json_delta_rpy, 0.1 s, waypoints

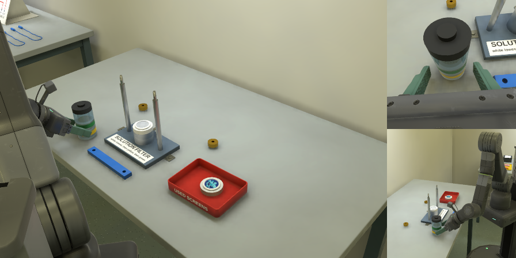R 589 25 37, 45 -61 -65, -80 -60 0, 77. Camera -444 -193 668, 83 -10 -55, -14 -99 -4

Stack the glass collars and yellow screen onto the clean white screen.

{"arm": {"position": {"x": 12.2, "y": -17.6, "z": -18.0}, "rotation": {"roll": 0.0, "pitch": -0.1, "yaw": 0.1}}}
